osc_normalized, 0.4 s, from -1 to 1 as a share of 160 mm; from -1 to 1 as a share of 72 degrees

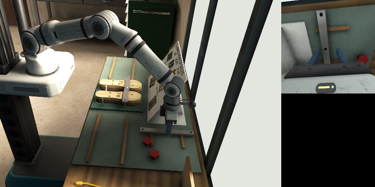R 708 -254 57, 1 0 -100, 2 -100 0, 56. Base. Camera 578 -1077 811, -1 82 -57, 100 5 6

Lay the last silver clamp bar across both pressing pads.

[0.003, 0.000, -0.138, 0.000, 0.000, 0.000, 0.69, 0.000, 0.000, 0.000]
